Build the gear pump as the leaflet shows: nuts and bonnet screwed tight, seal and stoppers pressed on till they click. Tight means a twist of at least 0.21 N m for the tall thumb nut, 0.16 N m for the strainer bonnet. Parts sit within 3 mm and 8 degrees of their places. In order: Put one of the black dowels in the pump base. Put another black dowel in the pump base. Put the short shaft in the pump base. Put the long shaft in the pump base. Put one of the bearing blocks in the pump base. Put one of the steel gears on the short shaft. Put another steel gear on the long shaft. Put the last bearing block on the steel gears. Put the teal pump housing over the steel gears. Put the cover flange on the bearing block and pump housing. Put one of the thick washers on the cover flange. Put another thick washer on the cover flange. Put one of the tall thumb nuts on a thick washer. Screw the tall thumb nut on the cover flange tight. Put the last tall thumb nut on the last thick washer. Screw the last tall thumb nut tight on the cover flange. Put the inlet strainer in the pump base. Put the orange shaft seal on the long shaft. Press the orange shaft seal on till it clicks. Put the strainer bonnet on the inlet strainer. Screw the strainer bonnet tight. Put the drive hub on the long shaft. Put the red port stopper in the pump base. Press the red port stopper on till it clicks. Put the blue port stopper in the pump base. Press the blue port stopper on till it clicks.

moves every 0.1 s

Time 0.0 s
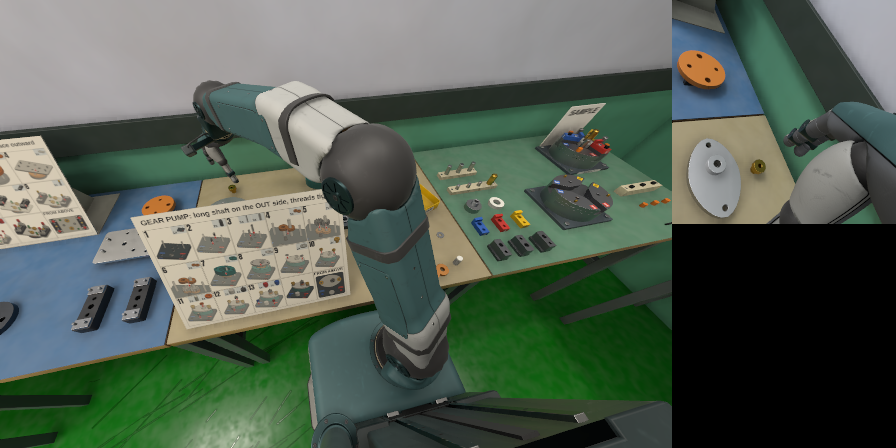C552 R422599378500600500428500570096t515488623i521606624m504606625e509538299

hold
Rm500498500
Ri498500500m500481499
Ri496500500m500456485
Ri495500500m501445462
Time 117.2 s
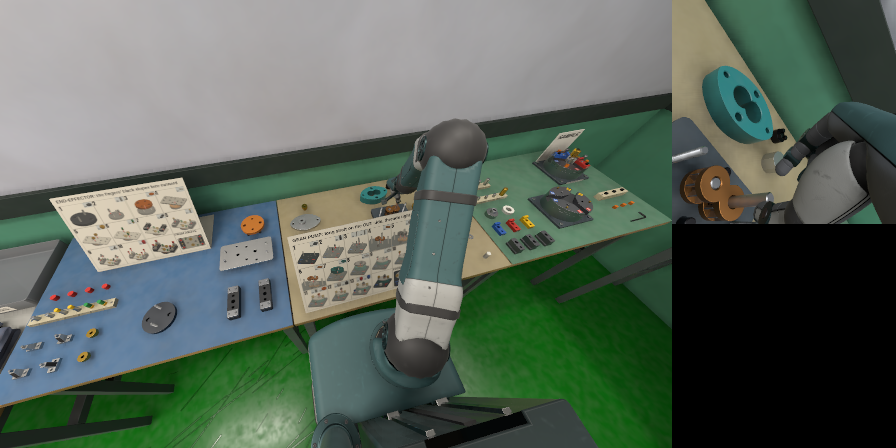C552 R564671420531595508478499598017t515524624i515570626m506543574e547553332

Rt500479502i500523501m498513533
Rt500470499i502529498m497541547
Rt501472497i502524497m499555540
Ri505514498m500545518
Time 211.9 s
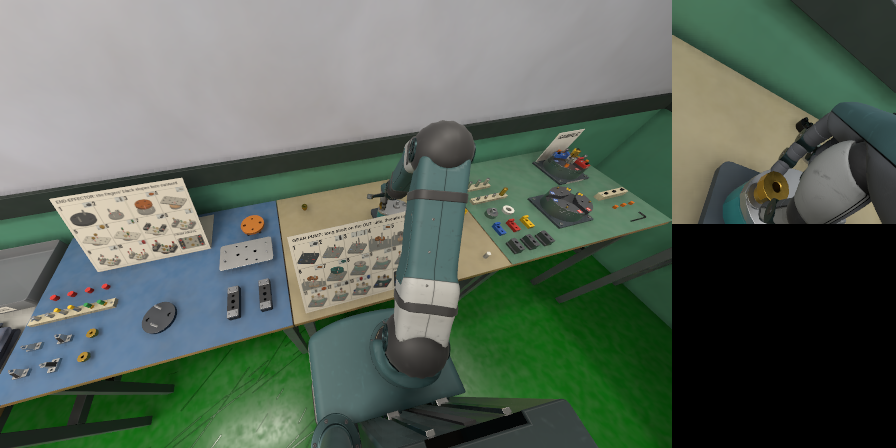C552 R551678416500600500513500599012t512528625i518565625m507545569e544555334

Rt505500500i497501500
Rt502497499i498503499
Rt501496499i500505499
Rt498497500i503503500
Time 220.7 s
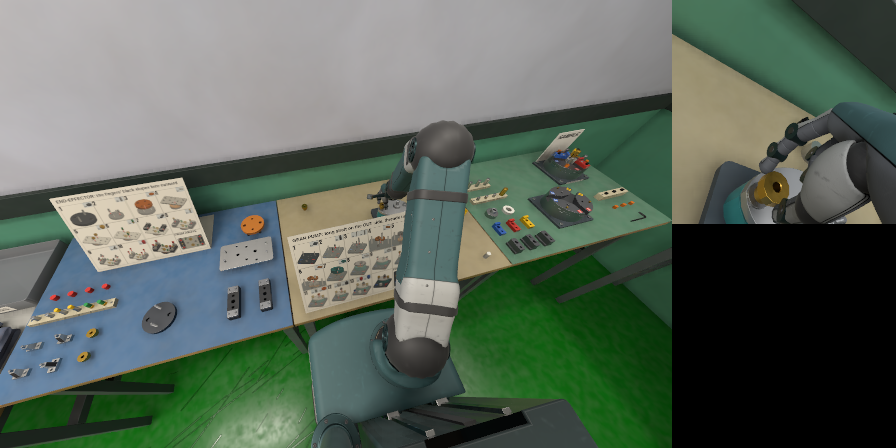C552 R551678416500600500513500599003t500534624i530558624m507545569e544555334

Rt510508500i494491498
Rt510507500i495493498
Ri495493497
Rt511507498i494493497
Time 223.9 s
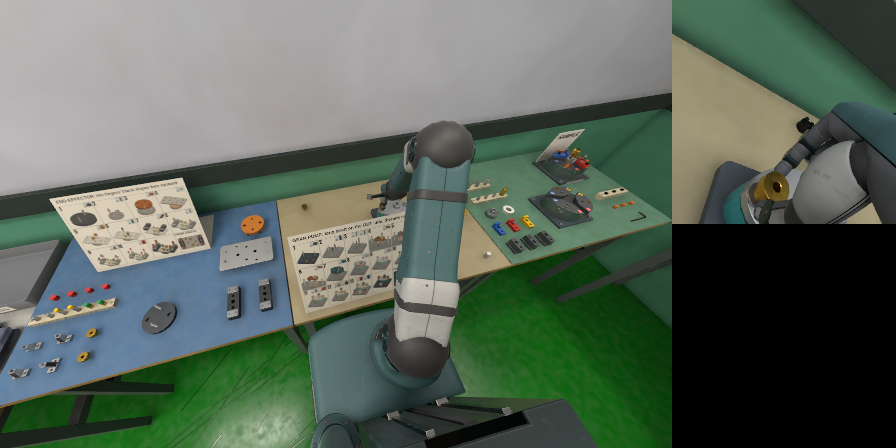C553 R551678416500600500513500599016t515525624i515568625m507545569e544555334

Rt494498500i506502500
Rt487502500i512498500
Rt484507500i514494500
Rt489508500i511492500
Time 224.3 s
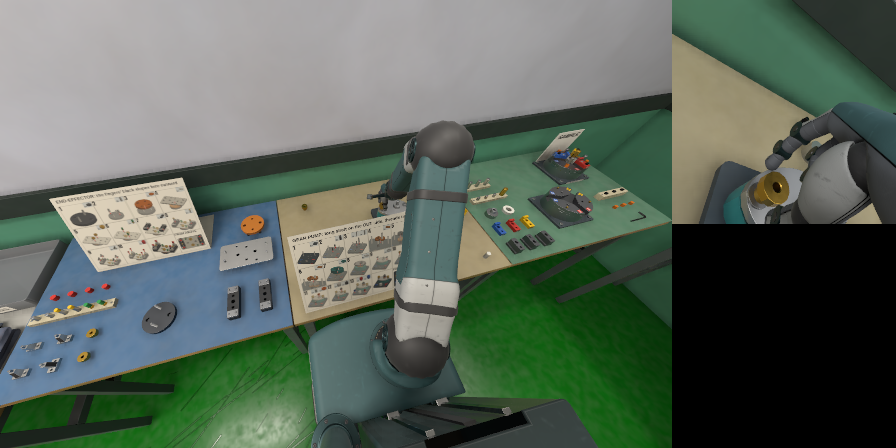C553 R551678416500600500513500599013t501527624i529565625m507545569e544555334

Rt497509500i503491499
Rt505511499i496489498
Rt509512499i493488497
Rt510507500i494492498
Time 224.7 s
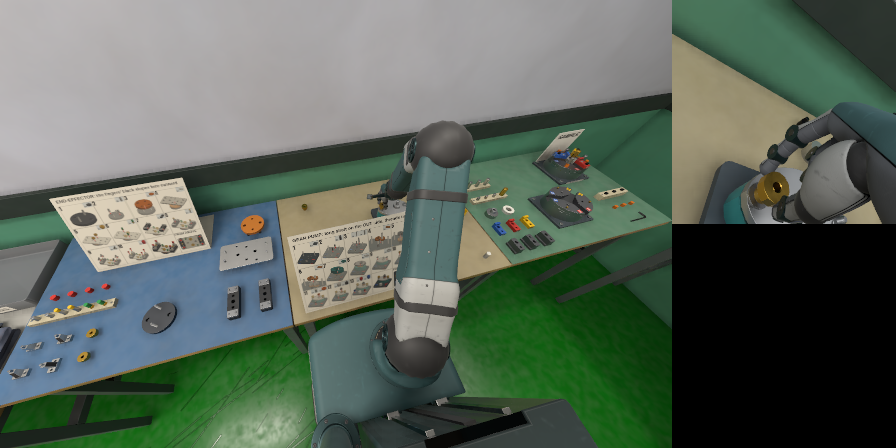C553 R551678416500600500513500599001t501535624i529558625m507545569e544555334

hold
Rt510506499i494493497
Rt511507498
Rt512507497i494493496
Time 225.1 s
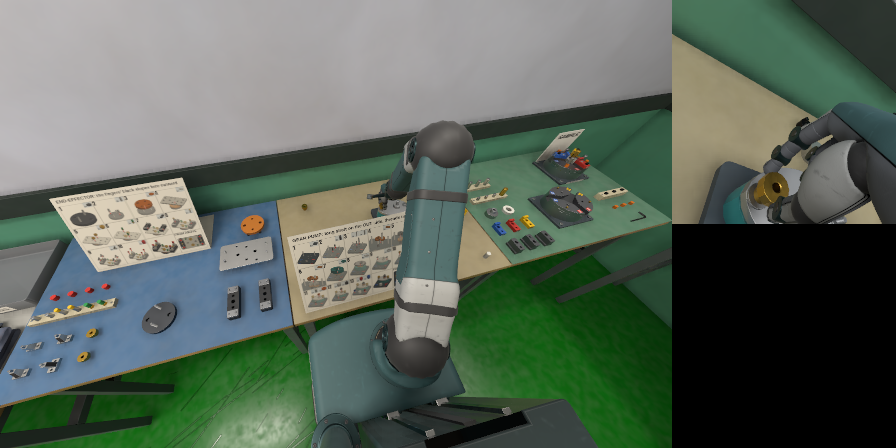C553 R551678416500600500513500599007t504531625i525561626m507545569e544555334

Rt512509497i494492496
Rt512510497i494491496
Rt511511497i495490497
Ri496489497
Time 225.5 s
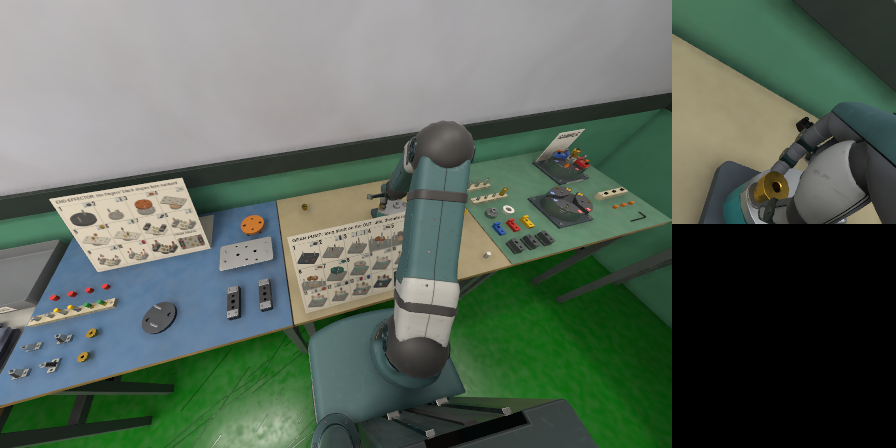C553 R551678416500600500513500599012t513528625i517564625m507545569e544555334

Rt504499500i497501500
Rt502496500i498504500
Rt501496500i500505500
Rt497497500i504503500
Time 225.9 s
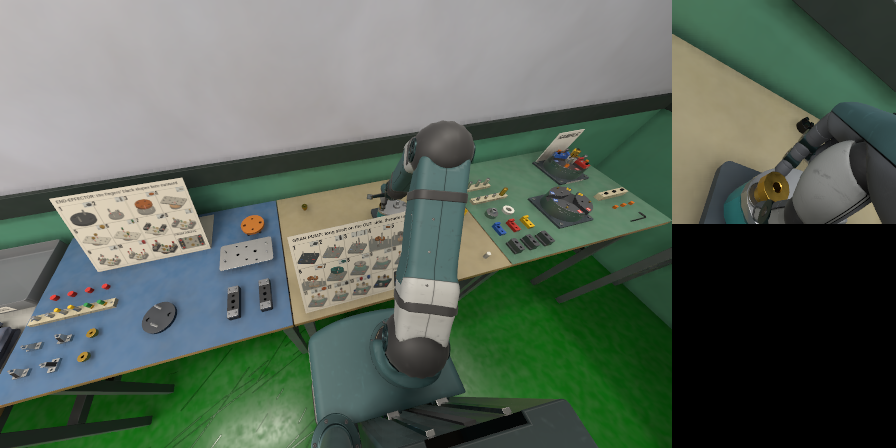C553 R551678416500600500513500599017t515524625i515569625m507545569e544555334

Rt490501500i510500500
Rt485505500i514495500
Rt486508499i513493499
Rt493509499i506492499
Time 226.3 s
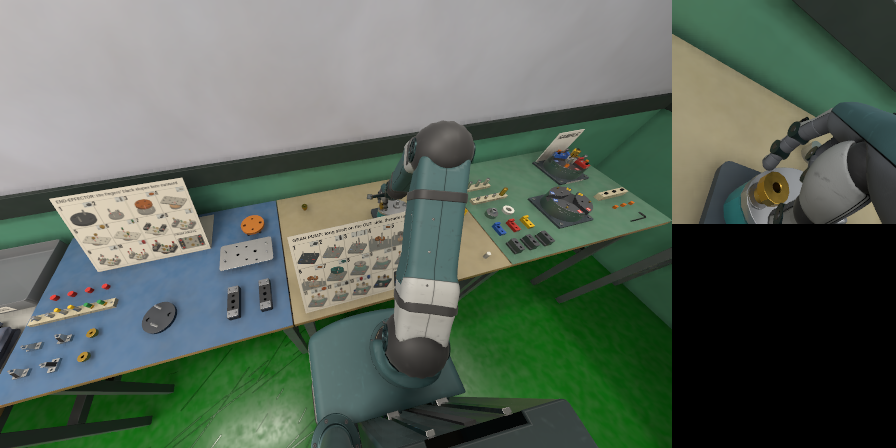C553 R551678416500600500513500599010t499529624i531564625m507545569e544555334

Rt502510499i499490498
Rt508512499i494488498
Rt511508500i494491498
hold
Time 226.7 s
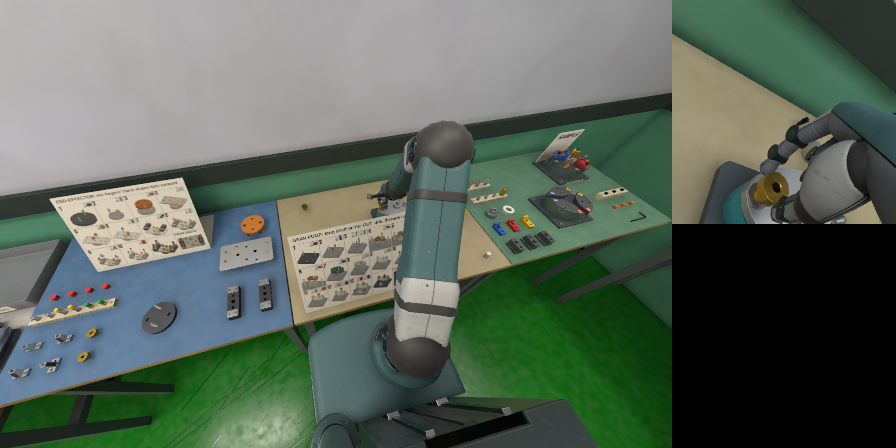C552 R551678416500600500513500599003t502533625i529559625m507545569e544555334

Rt510507499i495493497
Rt510507498i494493497
Rt511508498i493493497
Rt512509497i493492496
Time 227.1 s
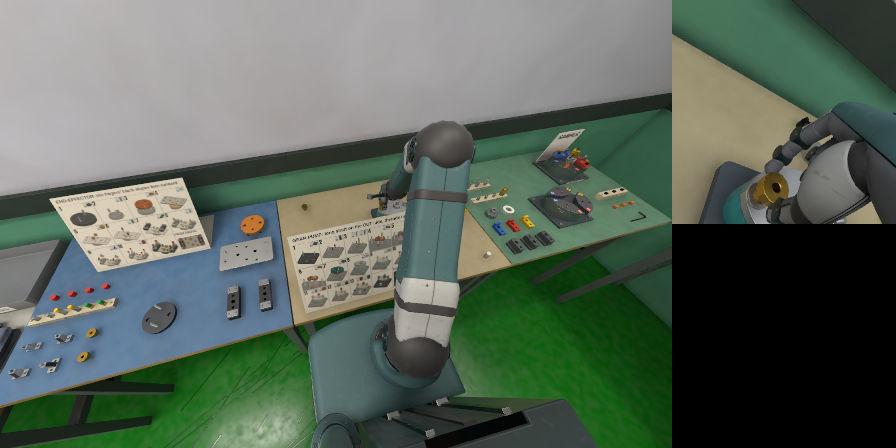C553 R551678416500600500513500599008t505530625i524562626m507545569e544555334

Rt512510497i494491496
Rt511511496i495490496
Rt510512497i496490497
Rt505500500i497501500
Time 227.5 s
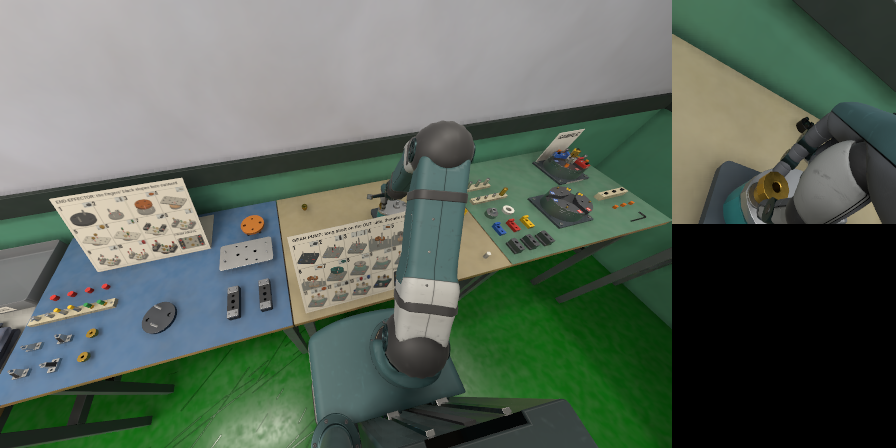C553 R551678416500600500513500599012t514528624i516564625m507545569e544555334

Rt503498500i499503500
Rt502496500i500505500
Rt499497500i502504500
Rt492499500i507501500
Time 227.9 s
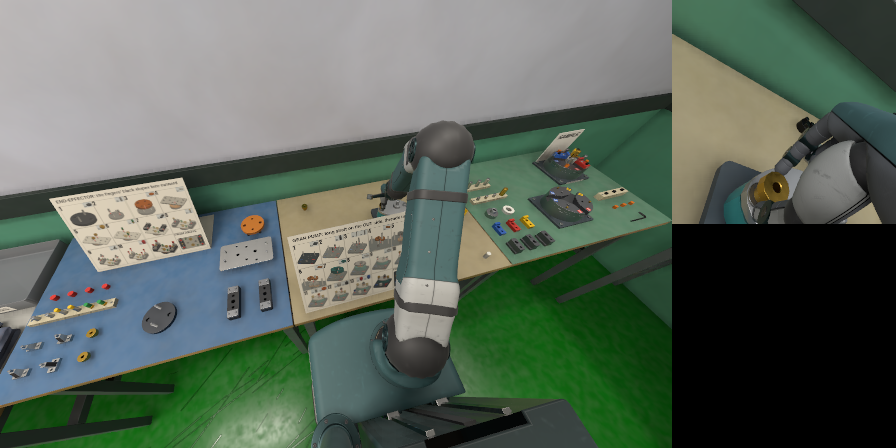C553 R551678416500600500513500599018t515524625i517569625m507545569e544555334

Rt486503500i512497500
Rt485507500i514493500
Rt490508500i509492500
Rt499510499i502491499
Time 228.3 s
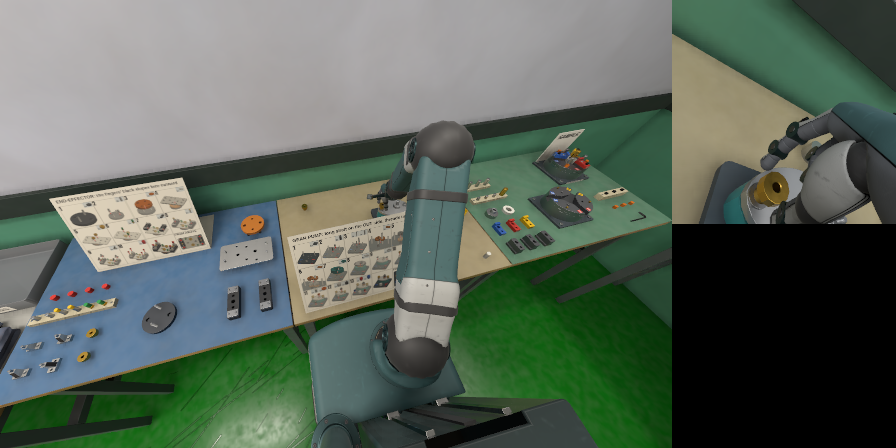C553 R551678416500600500513500599008t498530625i531562625m507545569e544555334

Rt506512499i495489498
Rt509512498i493488496
R500500500t511507499i495492497
Ri495492497
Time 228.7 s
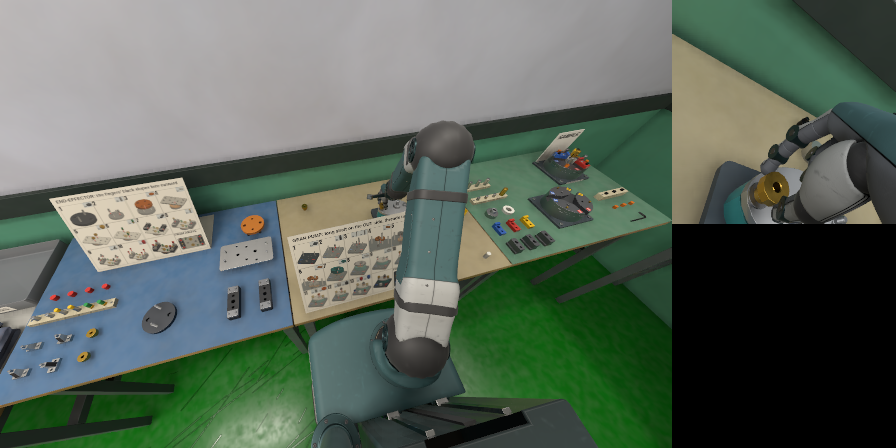C553 R551678416500600500513500599004t501533624i529559625m507545569e544555334

Rt511507499i494493497
Rt511507498
Rt512508498i493492497
Rt512509497i493492496
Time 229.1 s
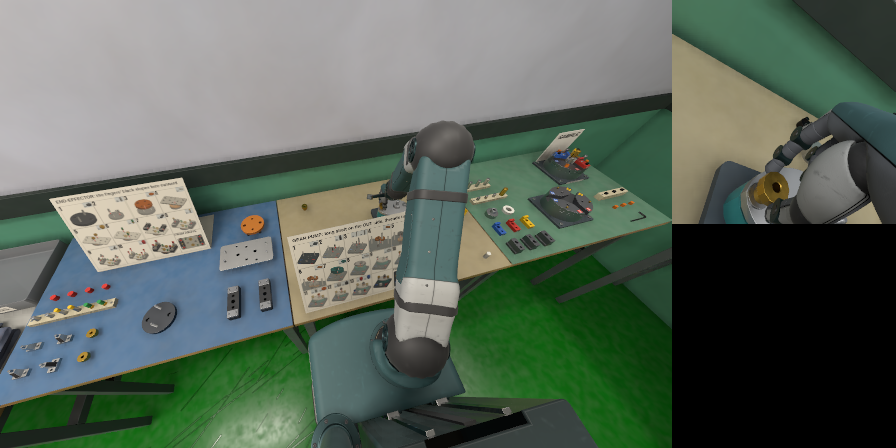C553 R551678416500600500513500599009t507529625i523563626m507545569e544555334

Rt512510497i494491496
Rt511512496i496490496
Ri498489497
Rt503499500i497502500
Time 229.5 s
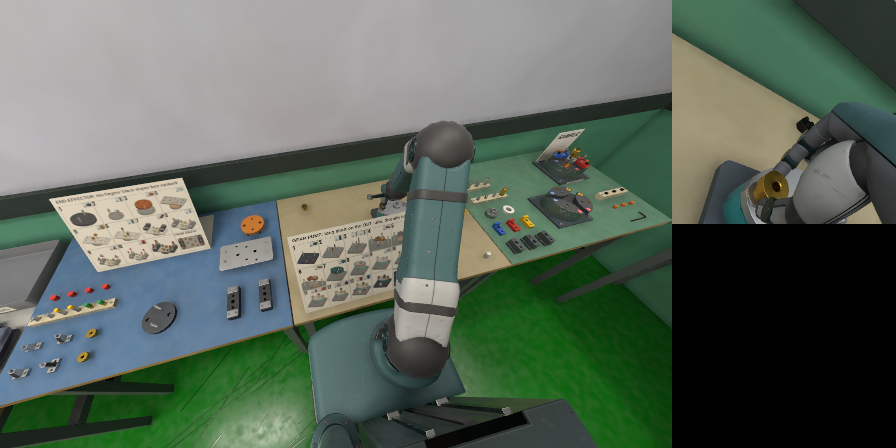C553 R551678416500600500513500599012t515528624i516565625m507545569e544555334

Rt502496500i499505500
Rt500496500
Rt495497500i505502500
Rt488501500i511499500
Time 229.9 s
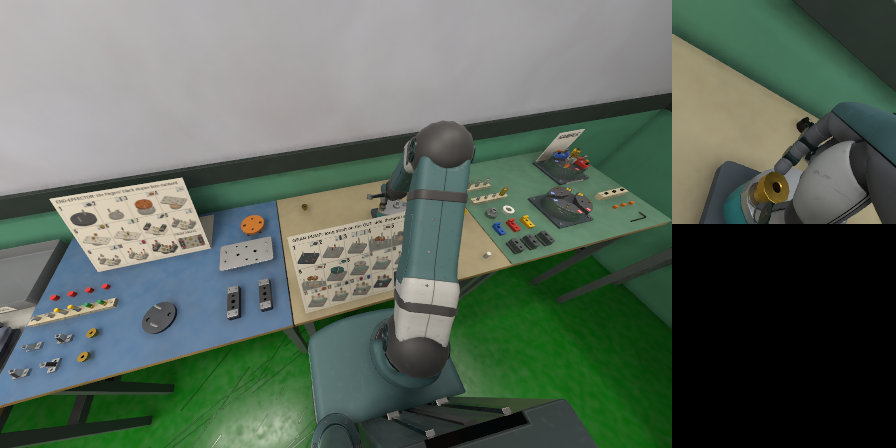C553 R551678416500600500513500599018t512523624i518569625m507545569e544555334

Rt485506500i515495500
Rt487508500i512493500
Rt496509499i505492499
Rt504511499i497489498
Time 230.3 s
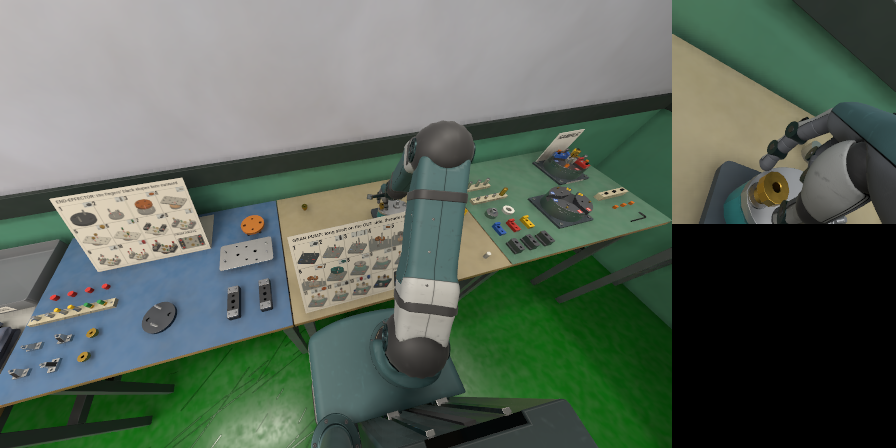C553 R551678416500600500513500599005t499532624i531561625m507545569e544555334

Rt509512499i493488497
Rt510508500
Ri495492498
Rt511507499i495492497
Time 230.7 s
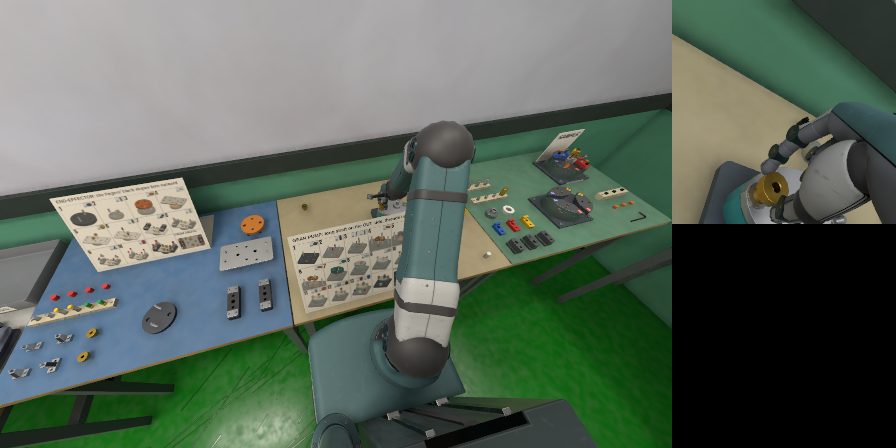C552 R551678416500600500513500599004t502533625i528559625m507545569e544555334

Rt511507498i494493497
Rt512508497i493492496
Rt512509497i493492496
Rt513510497i494491496
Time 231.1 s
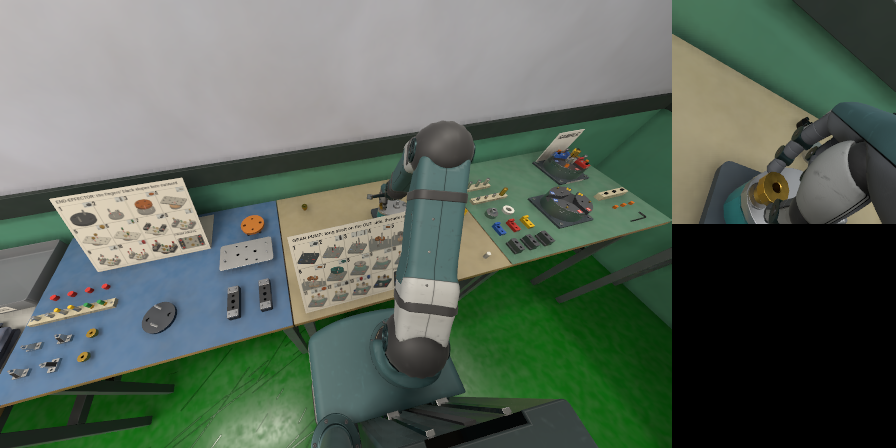C553 R551678416500600500513500599010t508529624i522563625m507545569e544555334

Rt512511497i495490497
Ri496489497
Rt504500500i496501500
Rt502497500i498503500
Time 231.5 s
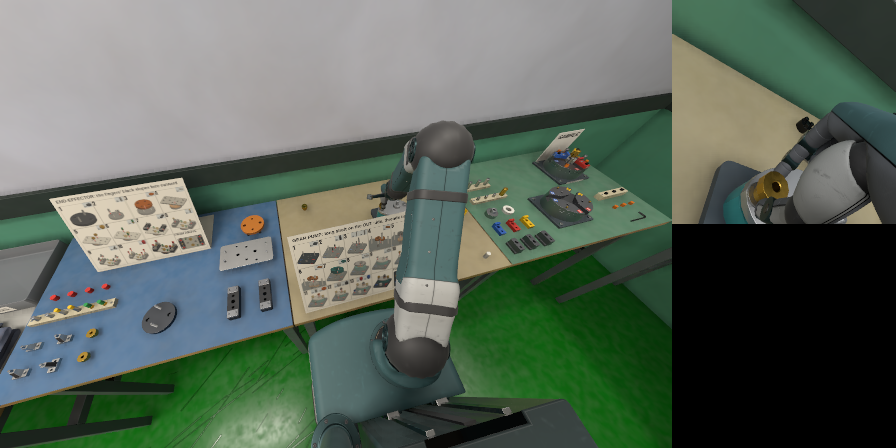C553 R551678416500600500513500599013t515527625i515566625m507545569e544555334

Rt501496500i500505500
Rt498497500i503503500
Rt491500500i509501500
Rt486504500i514496500
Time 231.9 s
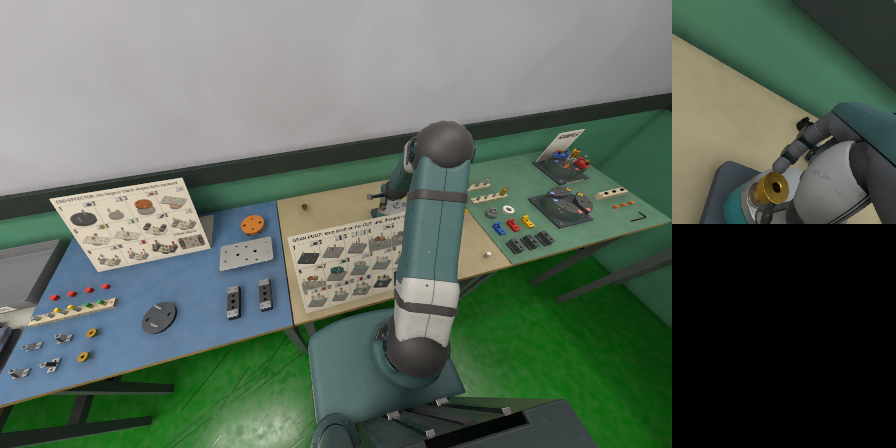C553 R551678416500600500513500599018t510524625i521569625m507545569e544555334

Rt485507500i514493500
Rt492508499i508492499
Rt501510499i500491498
Rt508512498i494488497
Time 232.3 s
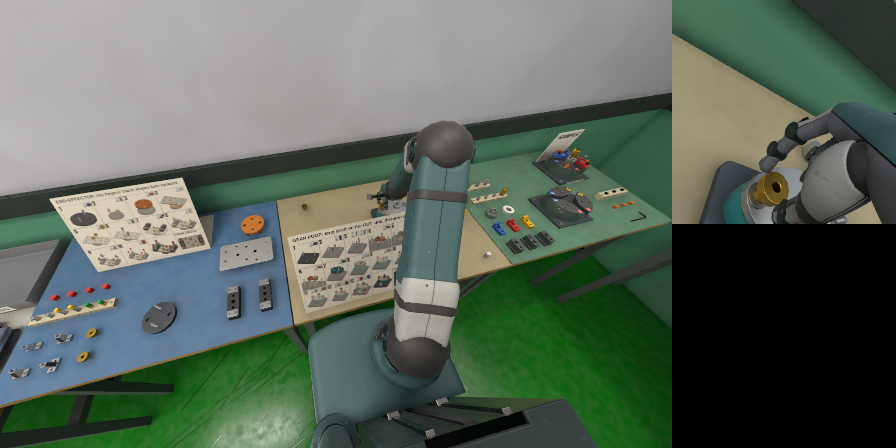C553 R551678416500600500513500599004t500533624i531559624m507545569e544555334

Rt509512498i493488497
Rt510507500i495492498
Rt510507499i495492497
Rt511507499i494493497
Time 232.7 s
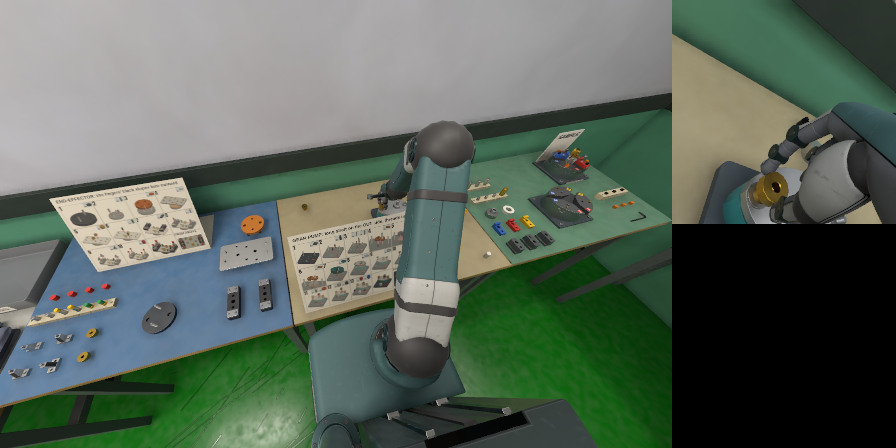C553 R551678416500600500513500599004t502532624i528559625m507545569e544555334

Rt511507498i493493497
Rt512508498i493493497
Rt512509497i493492496
Rt512511497i494491497
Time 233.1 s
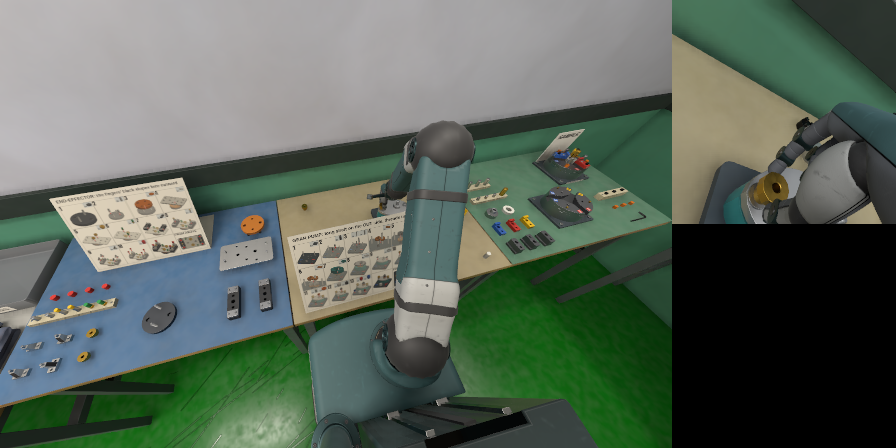C553 R551678416500600500513500599011t509528624i520564625m507545569e544555334

Rt511512497i495490497
hold
Rt503498500i498502500
Rt501495500i500505500
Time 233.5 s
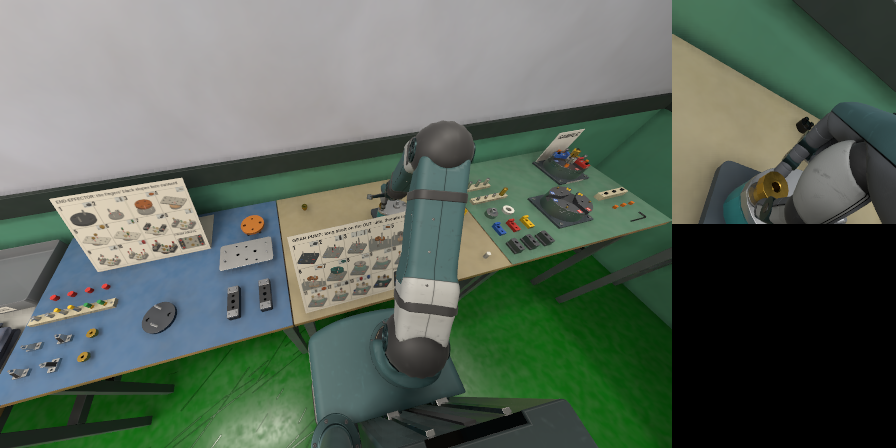C553 R551678416500600500513500599014t515526625i515566625m507545569e544555334

Rt499496500i501505500
Rt494498500i506502500
Rt488502500i512498500
Rt485506500i515493500
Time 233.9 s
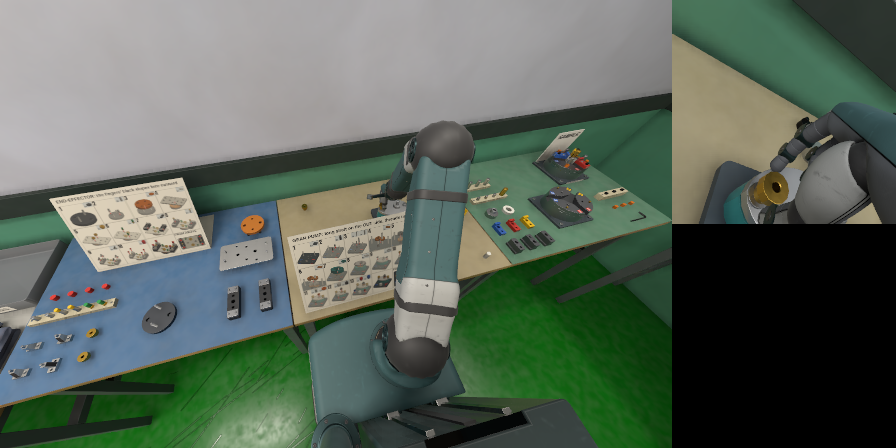C553 R551678416500600500513500599017t507524625i524568626m507545569e544555334

Rt489508499i511492499
Rt497510499i503491499
Rt505511499i496490498
Rt509512499i493488497
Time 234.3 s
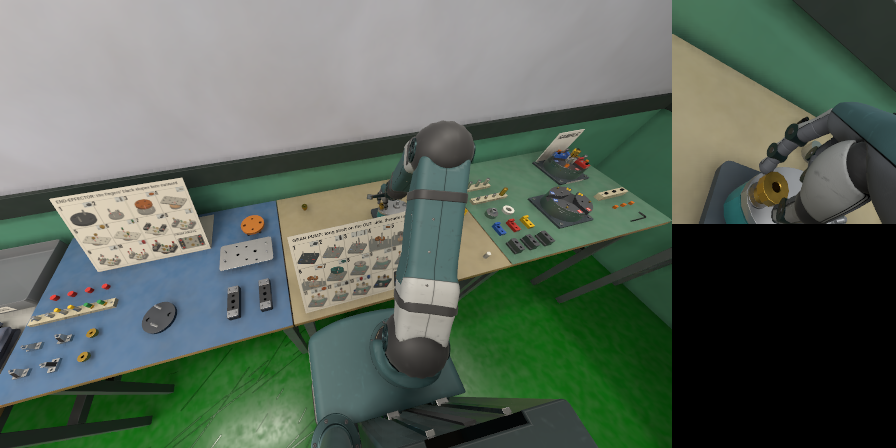C552 R551678416500600500513500599003t501533624i530559625m507545569e544555334

Rt510508500i494492498
Rt510507499
R500501500t510507499i494492497
Rt511508498i494492496
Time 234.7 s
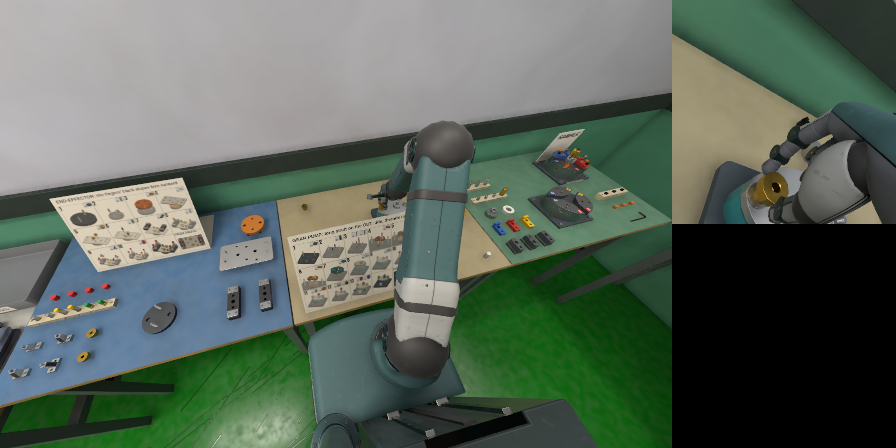C552 R551678416500600500513500599006t503531625i526560626m507545569e544555334

Rt512508497i494492496
Rt513509497i494492496
Rt513510497i494491497
Ri494490497
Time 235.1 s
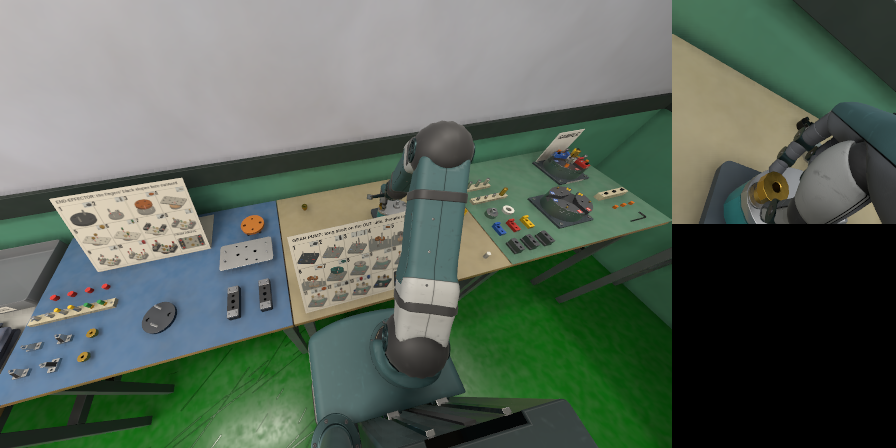C553 R551678416500600500513500599011t511528624i519564625m507545569e544556334

Rt509512497
Rt503500500i497501500
Rt502496500i499504500
Rt501496500i500505500
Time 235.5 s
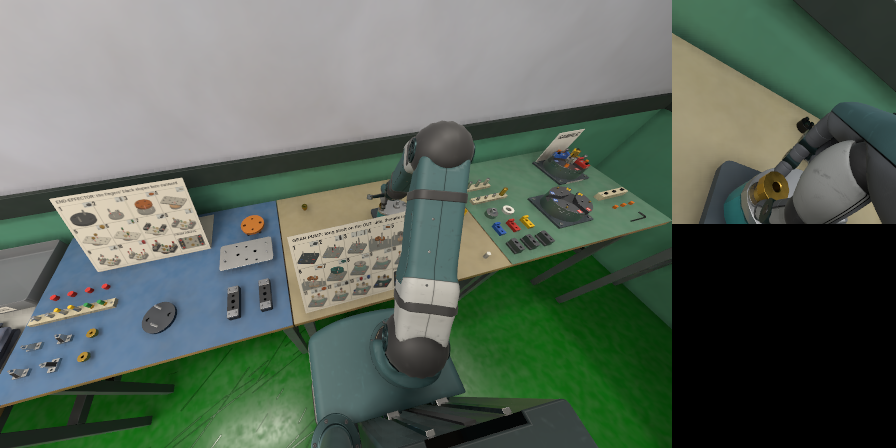C552 R551678416500600500513500599016t515525625i515567625m507545569e544555334

Rt497497499i504503499
Rt490501500i510500500
Rt485505500i514495500
Rt486508500i513493500
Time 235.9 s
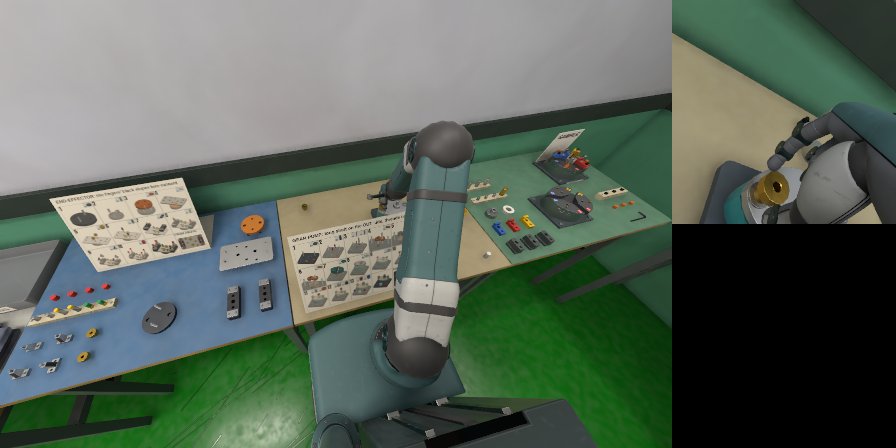C553 R551679416500600500513500599014t503526625i527567625m507545569e544556335

Rt493508499i506492499
Rt502510499i499490498
Rt508512499i494488498
Rt511508500i494491498
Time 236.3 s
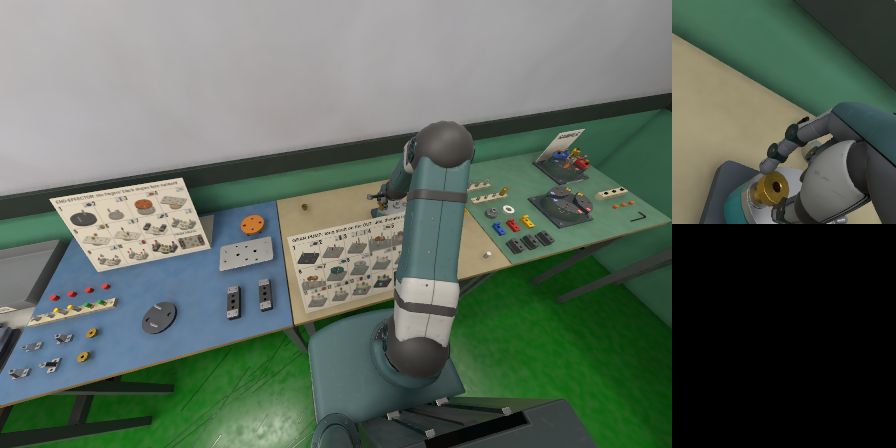C552 R551678416500600500513500599003t501533624i529559625m507545569e544556335

hold
Rt510507499i495492497
Rt510507498i494493496
Rt511508498i493493497
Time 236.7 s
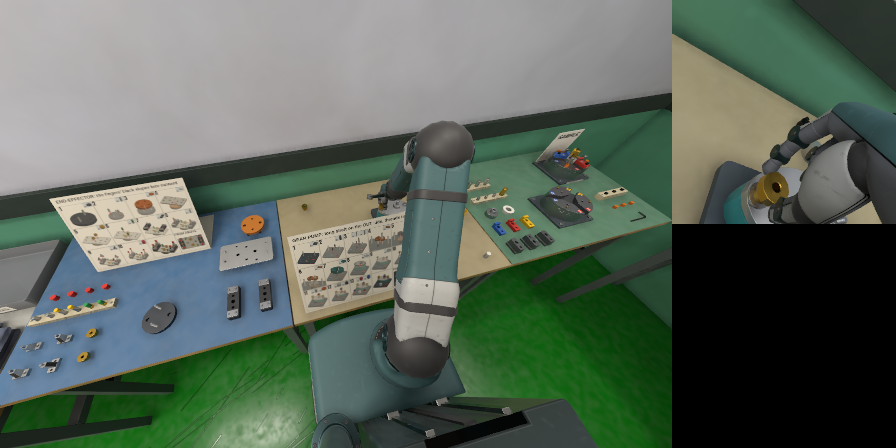C553 R551678416500600500513500599006t503531624i526561625m507545569e544555334

Rt512508497i493492496
Rt513510497i494491497
Rt512511497i495490497
Rt511512497i496489497
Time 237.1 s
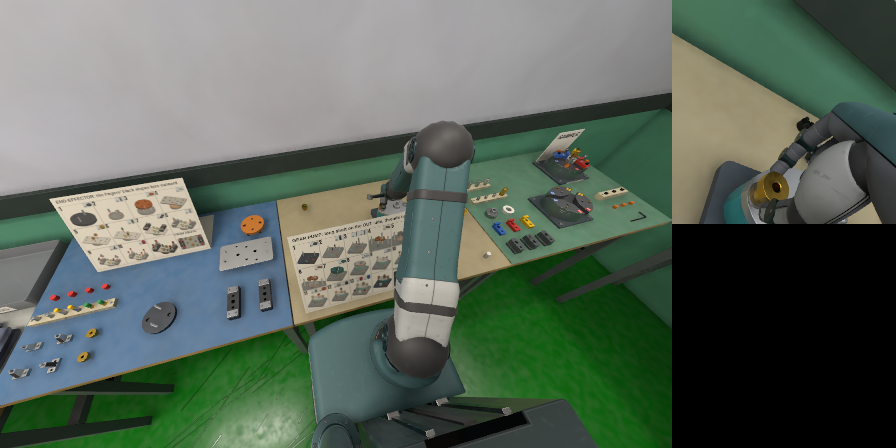C553 R551678416500600500513500599012t512528625i518564626m507545569e544556335

Rt505500500i496501500
Rt503498499i498503499
Rt501496499i499505499
Rt499497500i502503500
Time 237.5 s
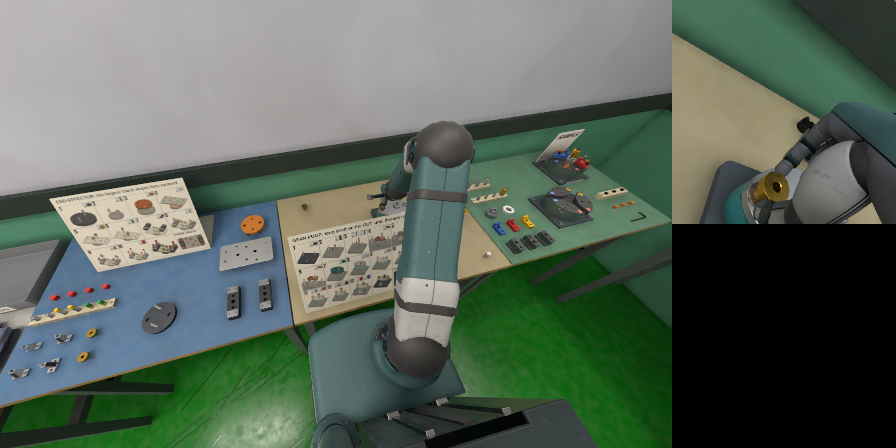C553 R551679416500600500513500599017t515525624i515568625m507545569e544556335

Rt492499500i507501500
Rt486503500i513497500
Rt485507500i514493500
Rt490508500i509492500
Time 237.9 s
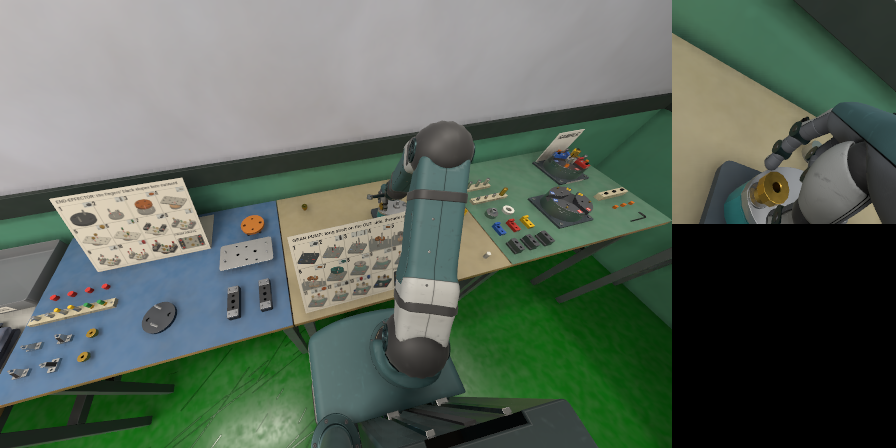C553 R551678416500600500513500599012t500527624i530565625m507545569e544556334

Rt499510500i502491499
Rt507512499i496489498
Rt510512499i494488497
Rt510507500i494492498
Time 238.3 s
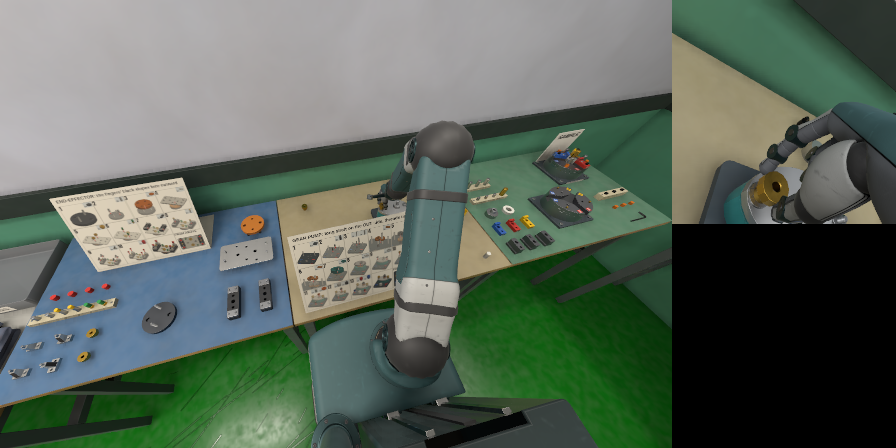C552 R551678416500600500513500599003t501534624i530558625m507545569e544556335

hold
Rt509507499
Rt509508499i496492497
hold
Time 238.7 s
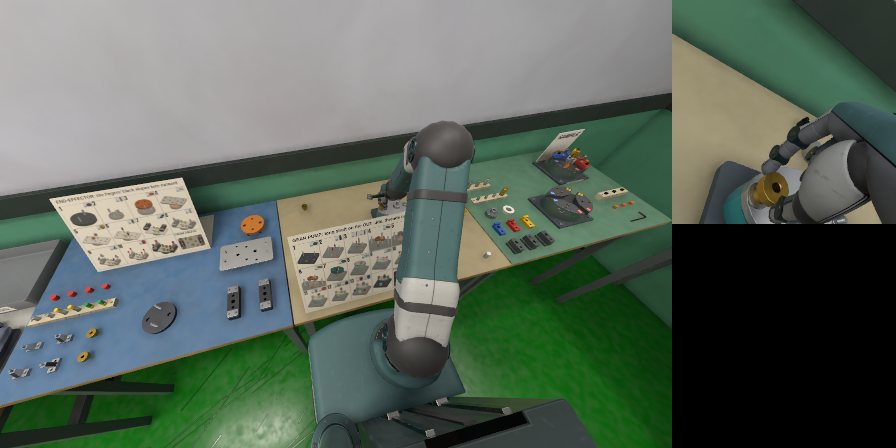C553 R551678416500600500513500599005t502532625i527560626m507545569e544555334

Rt510508499i496492497
Rt510508498
Ri496492496
hold
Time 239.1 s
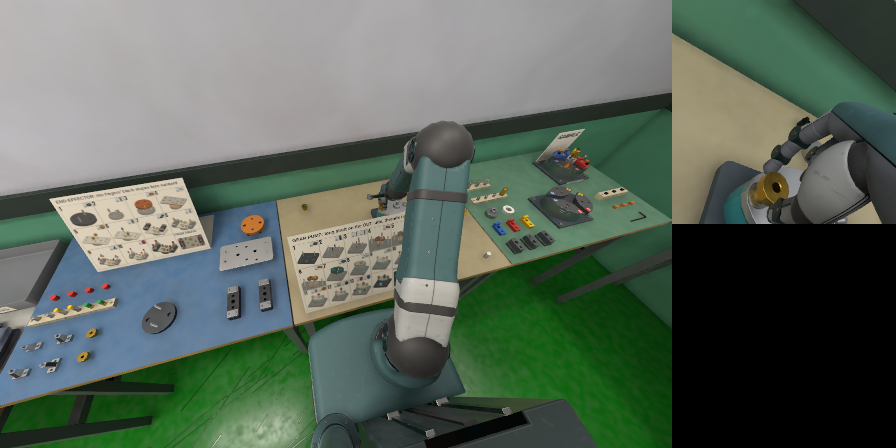C553 R551679416500600500513500599007t504531624i526561625m507545569e544556334

Rt500499500i500502500
Rt498497500i502504500
Ri503504500
Rt497499500i503502500
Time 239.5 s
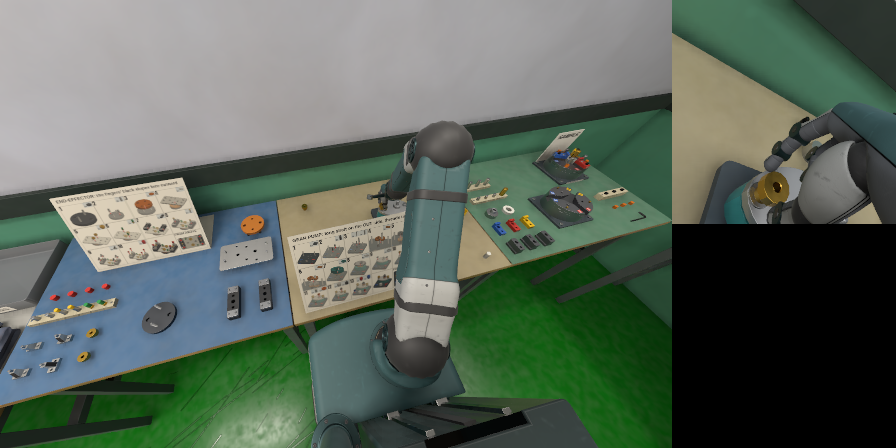C553 R551679416500600500513500599012t502528624i528565625m507545569e544556334

Rt496501500i504499500
Rt496503500i504497500
Rt496503500i503497500
Rt501505500i500495500
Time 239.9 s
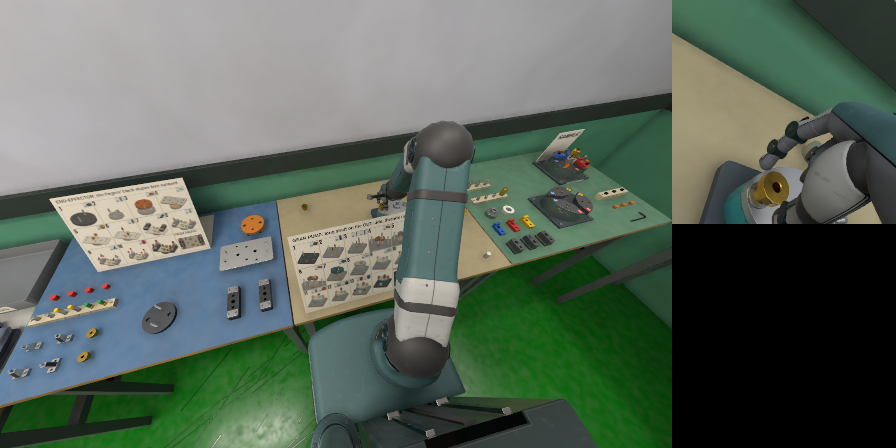C553 R551678416500600500513500599008t497530624i532562625m507545569e544556334

Rt506509499i495491498
Rt510512499i493488497
Rt511507500
Ri495492498
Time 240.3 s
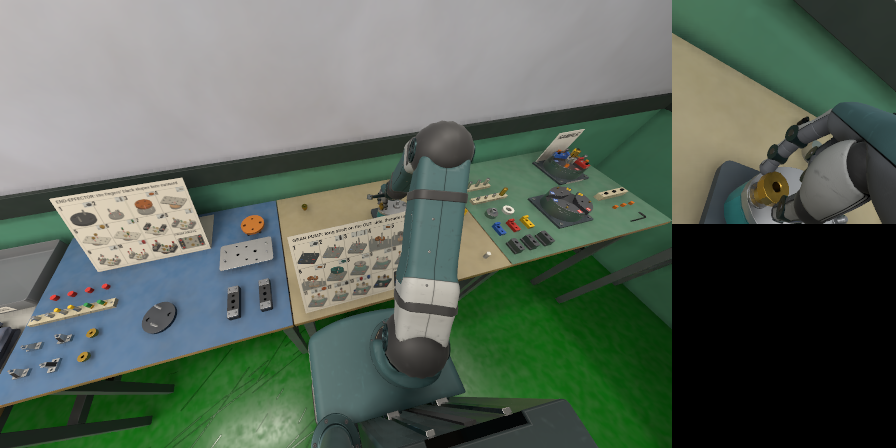C552 R551678416500600500513500599003t501534624i529558625m507545569e544556335

hold
Ri496492497
Rt508508499i496492497
hold
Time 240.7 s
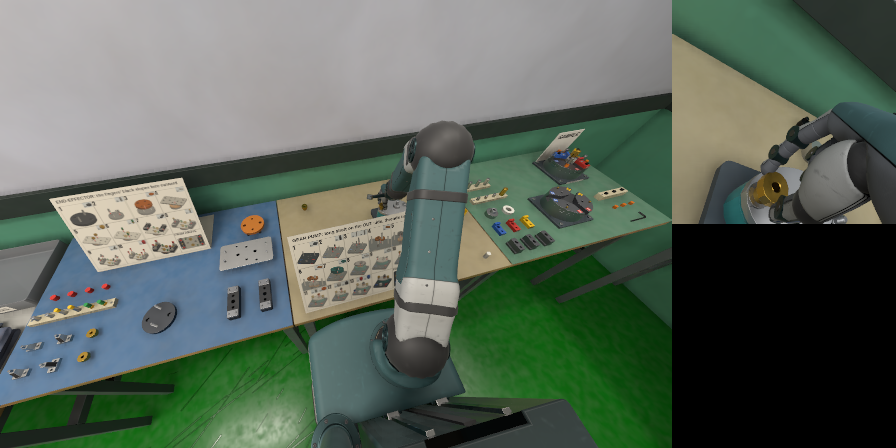C553 R551678416500600500513500599004t502532625i528559625m507545569e544555334

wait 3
Rt506511498i496491496
Rt502506499i499495498
Rt497500499i503501499
Rt496497500i504503500
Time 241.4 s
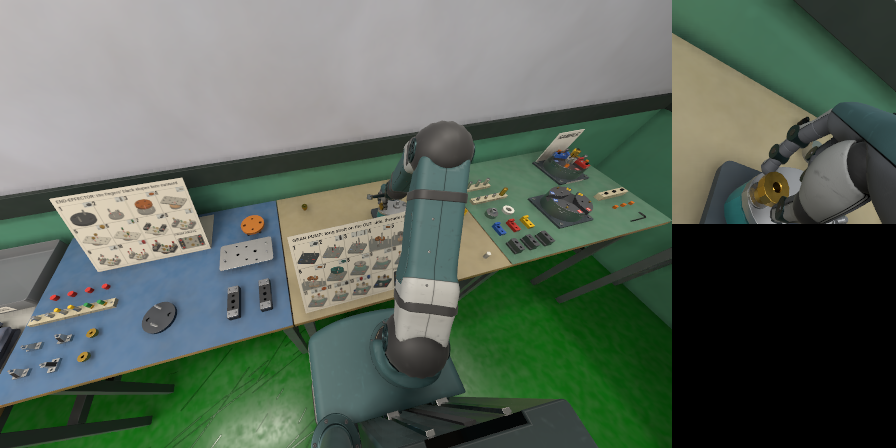C552 R551679416500600500513500599005t501533624i529560625m507545569e544556334

Rt500495500i500505500
Rt507493500i494507500
Rt513493500i488507500
Rt514495500i487505500
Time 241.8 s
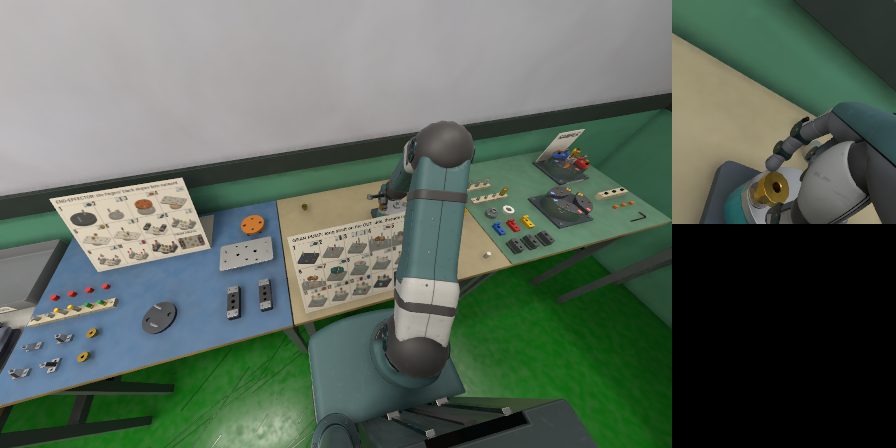C553 R551678416500600500513500599015t506526624i524567625m507545569e544556334

Rt499501500i501500500
Rt503499500i497501500m499499504
Rt503499500i496501500m499499505
Ri495502501
